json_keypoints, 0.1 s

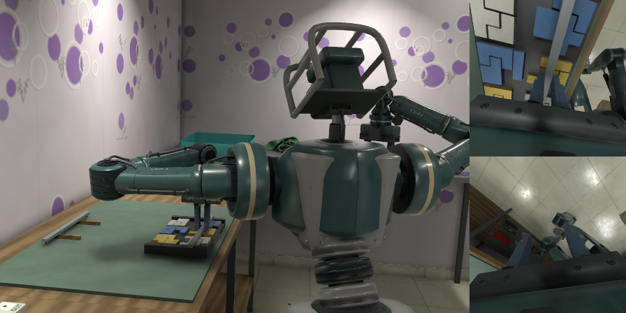R 342 -271 221, -1 0 -100, -78 -62 0, 57. L 298 276 51, 0 -1 -100, -35 -94 1, 13. Base. Camera -1118 485 499, 97 -20 -17, -20 -98 3
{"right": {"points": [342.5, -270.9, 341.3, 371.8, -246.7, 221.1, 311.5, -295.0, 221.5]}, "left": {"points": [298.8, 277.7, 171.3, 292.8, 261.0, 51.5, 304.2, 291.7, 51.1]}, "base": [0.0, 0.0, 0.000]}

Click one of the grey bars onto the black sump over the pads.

{"right": {"points": [342.1, -271.2, 340.8, 371.6, -246.9, 220.7, 311.2, -295.2, 221.0]}, "left": {"points": [298.5, 276.9, 172.3, 295.0, 266.9, 52.4, 302.0, 285.6, 52.3]}}
